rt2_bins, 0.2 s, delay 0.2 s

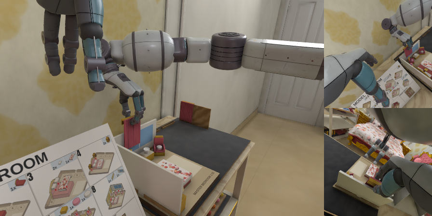R 699 200 1007, -7 -1 -100, -98 -20 7, 12, tips 22 42 154, 34 74 155, 9 75 154. L 463 452 1228, 0 0 -100, -100 0 0, 119, tips 22 14 152, 30 -130 154, 6 -130 154. Base. Camera 130 564 1287, 70 -63 -34, -65 -76 5

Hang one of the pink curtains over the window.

0 128 128 123 128 127 128 255 128 128 128 128 128 128 128 128 128 128 128 128 128 128 128 0 128 128 128 128 128 128 128 128 128 128 128 128
